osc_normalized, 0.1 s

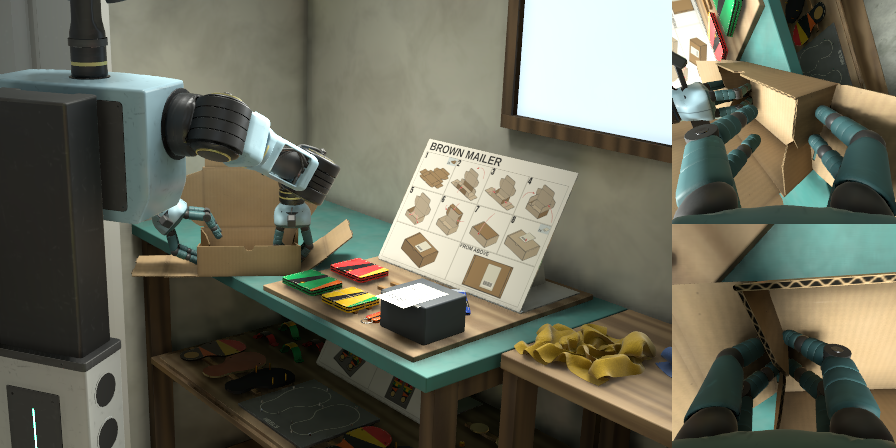R 567 -155 867, 1 -1 -100, -38 92 -1, 0, tips 18 -9 131, 19 5 129, -19 6 130, -19 -8 131. L 461 11 913, 37 -65 -66, -32 58 -75, 59, tips 19 40 131, 19 -35 131, -19 -35 131, -19 37 131. Base. Camera -1336 -968 1561, 90 34 -28, 35 -94 2

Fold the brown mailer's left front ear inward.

[0.003, -0.002, -0.002, 0.000, 0.000, 0.000, 1.00, 0.000, 0.000, 0.000, 0.000, 0.000, 0.000, 0.000, 0.000, 0.000, 0.000, 0.000, 0.000, 0.007, -0.059, 0.001, 0.001, -0.003, -0.009, 0.03, 0.000, 0.000, 0.000, 0.000, 0.017, -0.003, 0.000, 0.012, -0.003, 0.000, 0.000, 0.000, 0.000, 0.000, 0.000]
